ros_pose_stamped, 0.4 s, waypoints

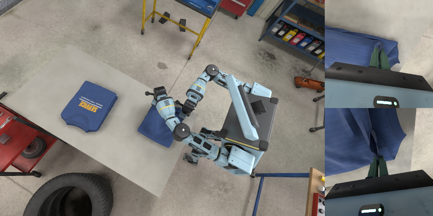R 427 43 877, -1 0 -100, -1 -100 0, 5. L 648 58 876, 1 -1 -100, 1 -100 1, 5. Base. Camera 522 578 2043, 5 -40 -91, -87 -46 15
right_pose: {position: {x: 0.4265, y: 0.0429, z: 0.8769}, orientation: {x: 1.000, y: -0.005, z: -0.004, w: 0.002}}
right_gripper: {position: 0.0048}
left_pose: {position: {x: 0.6483, y: 0.0577, z: 0.8761}, orientation: {x: 1.000, y: 0.005, z: 0.003, w: 0.006}}
left_gripper: {position: 0.0046}
base: {forward: 0.0000, left: 0.0000, turn_left: 0.000}

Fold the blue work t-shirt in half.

right_pose: {position: {x: 0.4282, y: 0.0321, z: 0.8648}, orientation: {x: 1.000, y: -0.005, z: -0.004, w: 0.002}}
right_gripper: {position: 0.0062}
left_pose: {position: {x: 0.6487, y: 0.0475, z: 0.8640}, orientation: {x: 1.000, y: 0.005, z: 0.003, w: 0.006}}
left_gripper: {position: 0.0063}
base: {forward: 0.0000, left: -0.0001, turn_left: 0.000}
